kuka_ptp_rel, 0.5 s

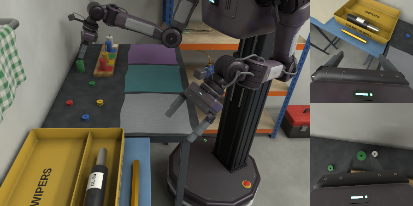R joints 17 3 33 95 -29 -86 8, 559 -429 893, 42 -10 -90, -22 -98 0, 52. L joints -24 -8 18 136 -34 -63 17, 441 261 934, 71 0 -71, 0 -100 0, 110. Torso joints 757. Base. Camera 773 734 1422, -38 -72 -58, -89 46 1

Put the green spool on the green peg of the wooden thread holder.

R: PTP_REL {A1 -2.38, A2 4.39, A3 -5.00, A4 -9.62, A5 3.90, A6 10.74, A7 1.32}
L: PTP_REL {A1 0.03, A2 -0.05, A3 0.08, A4 -0.01, A5 -0.11, A6 0.01, A7 0.03}
